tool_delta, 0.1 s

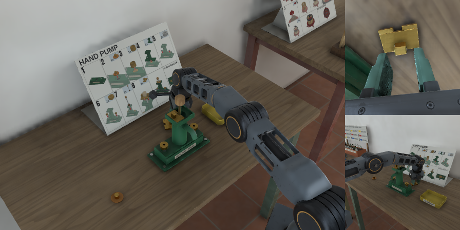R 10 971 1017, -18 98 -2, -19 -1 98, 33. Camera 1009, 0 69 73, 100 0 0

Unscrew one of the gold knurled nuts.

R493490461503509488500
